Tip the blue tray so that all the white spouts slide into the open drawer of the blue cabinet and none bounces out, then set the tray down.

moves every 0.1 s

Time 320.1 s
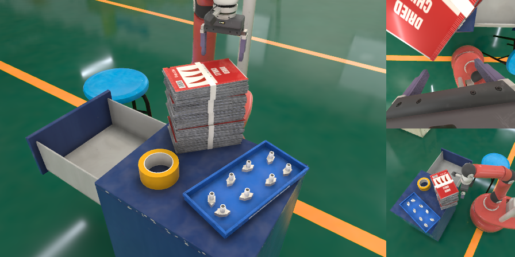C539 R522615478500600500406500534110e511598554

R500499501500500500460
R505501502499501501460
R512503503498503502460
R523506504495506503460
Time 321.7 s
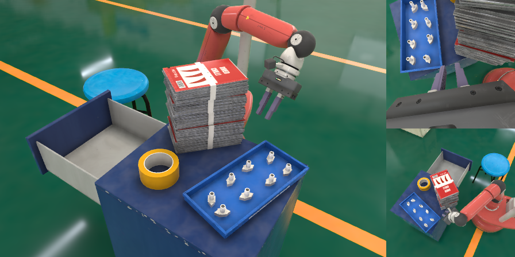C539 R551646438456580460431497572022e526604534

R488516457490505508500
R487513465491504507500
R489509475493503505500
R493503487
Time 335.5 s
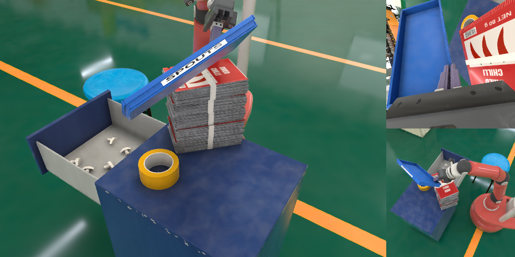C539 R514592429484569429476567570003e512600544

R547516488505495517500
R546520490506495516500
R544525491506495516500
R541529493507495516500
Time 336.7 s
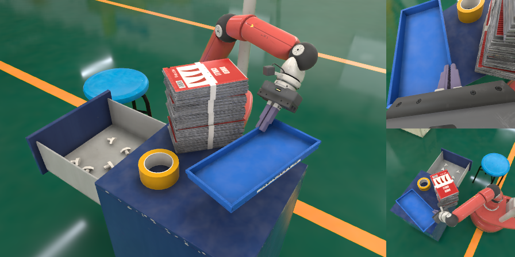C539 R546645421449571452436507577003e531609526

R492547499505498506500
R493539501503499504500
R495528501
R499518501
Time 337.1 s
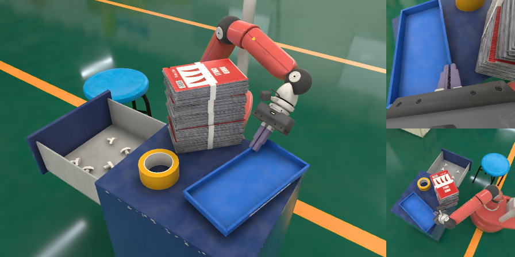C539 R543661421446571454435500576003e532610524

R500507501
hold
R500498501
hold
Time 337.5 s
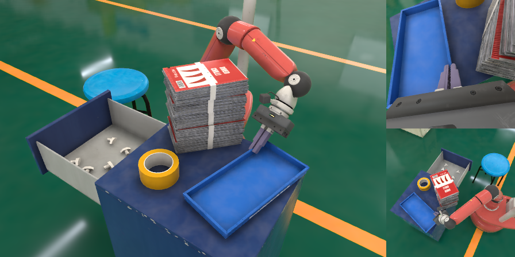C539 R543663421447571454435500576003e532610524

R500498501500500500519
hold
hold
hold
R500498501
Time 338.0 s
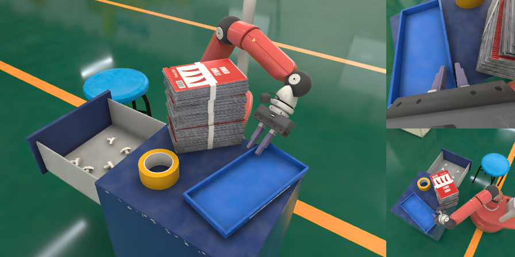C539 R544663421447571454435500576022e532610524

R502491502
R505483505
R511474511
R516469516500500500533
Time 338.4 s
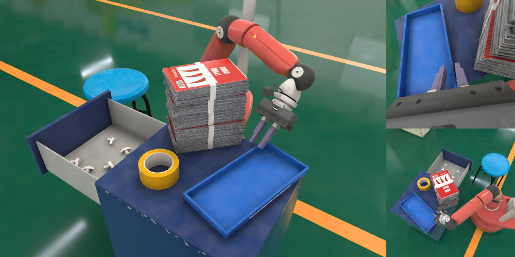C539 R546656423446571454435500576022e532610525

R522470520
R524475521
R521482519
R515487514
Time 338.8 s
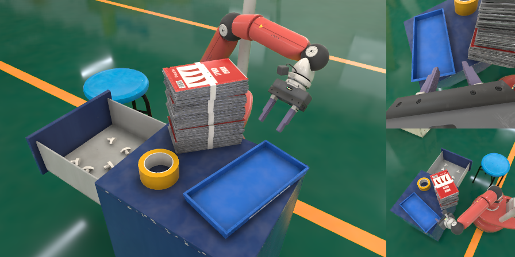C539 R555646431447571454435500576055e535609528

R507493507
R502497503
hold
hold
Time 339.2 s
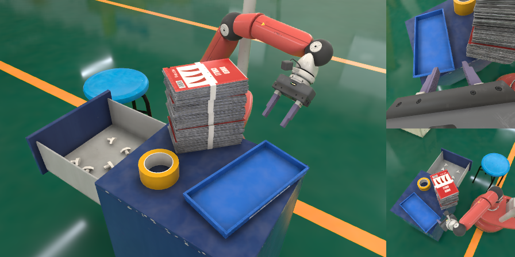C539 R558644433446571454435500576055e535609529

hold
hold
hold
hold
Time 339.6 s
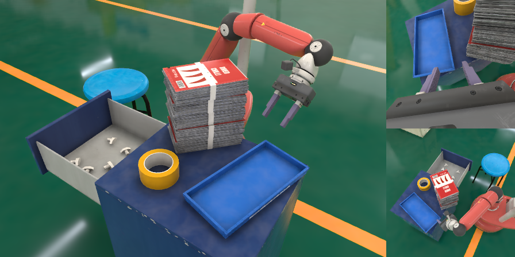C539 R558644433446571454435500576055e535609529

hold
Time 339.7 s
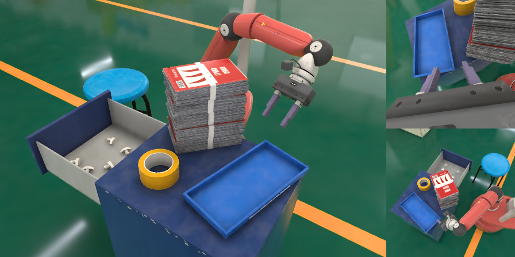C539 R558644433446571454435500576055e535609529

hold
hold
hold
hold
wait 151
done
